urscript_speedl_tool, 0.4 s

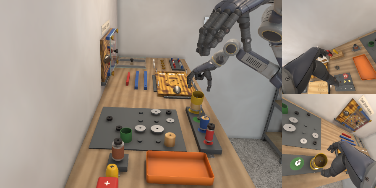R 297 426 1055, 0 100 0, -89 0 46, 75, tips 14 1 124, 24 91 126, 6 91 125, -10 40 66, -21 39 59. L 193 115 525, 0 100 0, 97 0 24, 96, tips 15 12 123, 21 -106 124, 4 -106 125, -13 -107 122, -28 -104 102. Base. Camera 574, 1 41 91, 100 -4 0

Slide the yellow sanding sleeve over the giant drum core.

speedl(in_tool([0.001, 0.001, -0.002, 0.00, 0.00, 0.00]), a=5) # right
rq_move(58) # right
set_thumb([0.000, 0.000, 0.000]) # right
set_index([0.000, 0.000, 0.000]) # right
set_middle([0.000, 0.000, 0.000]) # right
set_ring([0.000, 0.000, 0.000]) # right
set_little([0.000, 0.000, 0.000]) # right
speedl(in_tool([0.000, 0.000, 0.000, 0.00, 0.00, 0.00]), a=5) # left
rq_move(0) # left
set_thumb([0.000, 0.000, 0.000]) # left
set_index([0.000, 0.000, 0.000]) # left
set_middle([0.000, 0.000, 0.000]) # left
set_ring([0.000, 0.000, 0.000]) # left
set_little([0.000, 0.000, 0.000]) # left
set_base([0.000, 0.000, 0.000])
